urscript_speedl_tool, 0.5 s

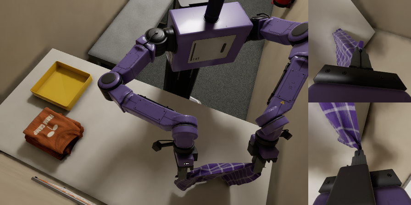R 117 776 140, 5 86 -50, 8 -50 -86, 2. L 392 775 166, 4 86 -50, 9 -50 -86, 6. Base. Camera 1093, 2 87 49, 100 -2 0

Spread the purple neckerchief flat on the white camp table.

speedl(in_tool([0.006, -0.114, 0.042, 0.07, 0.00, -0.02]), a=5) # right
rq_move(244) # right
speedl(in_tool([0.005, -0.121, 0.040, 0.06, 0.01, -0.01]), a=5) # left
rq_move(237) # left
set_base([0.000, 0.000, 0.000])
